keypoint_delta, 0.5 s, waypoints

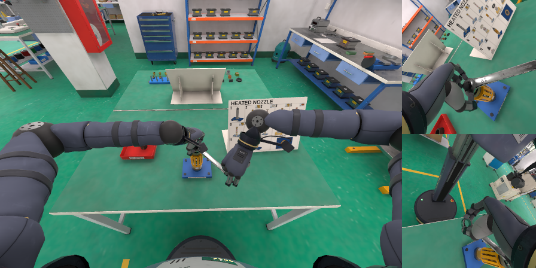R 121 485 219, -1 100 -2, -60 -2 -80, 19, tips 14 26 125, 23 59 125, 6 62 125, -10 43 56, -22 42 51. L -21 500 366, 1 100 2, -52 2 -85, 23, tips 16 -21 107, 16 -73 108, 7 -45 63, -10 -43 56, -22 -42 51. Base. Head 0 48. Camera 684, 0 74 67, 100 0 0

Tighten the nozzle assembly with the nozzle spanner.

R515499502488500489509500511t504529491i498491497m500489495r500500500l500500500 L509500495508500511490500488t500486494i502514495m500500500r500501500l500500500 B500500500
